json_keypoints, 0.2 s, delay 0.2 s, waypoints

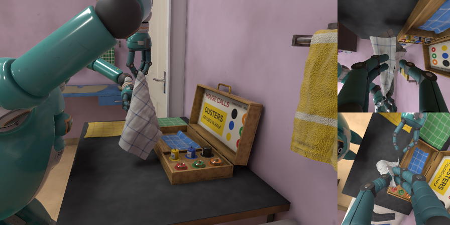R 421 28 333, -2 24 -97, 87 49 10, 0, tips 0 -6 147, 12 4 147, -12 5 148. L 427 129 177, 13 -91 -40, 99 14 0, 22, tips 0 20 145, 12 -19 146, -12 -19 146. Base. Camera 312 -822 413, 25 94 -25, 97 -25 2
{"right": {"points": [422.9, -0.6, 449.3, 411.9, 23.5, 331.9, 429.3, 33.2, 333.9], "thumb": [0.0, -6.4, 146.8], "index": [11.5, 4.4, 147.5], "middle": [-11.5, 5.3, 148.0]}, "left": {"points": [411.4, 238.3, 225.3, 447.3, 132.2, 177.3, 406.0, 126.4, 177.5], "thumb": [0.0, 20.1, 145.4], "index": [11.5, -18.6, 146.3], "middle": [-11.5, -19.0, 146.3]}, "base": [0.0, 0.0, 0.000]}

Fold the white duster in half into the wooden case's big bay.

{"right": {"points": [422.8, -0.7, 449.6, 411.8, 23.4, 332.1, 429.2, 33.1, 334.2], "thumb": [0.0, 2.8, 142.3], "index": [11.5, -2.4, 144.0], "middle": [-11.5, -3.1, 144.5]}, "left": {"points": [410.6, 218.3, 228.3, 449.0, 113.5, 179.6, 407.6, 106.6, 179.7], "thumb": [0.0, 20.4, 145.0], "index": [11.5, -19.2, 146.4], "middle": [-11.5, -19.2, 146.0]}, "base": [-0.3, -0.2, -0.001]}
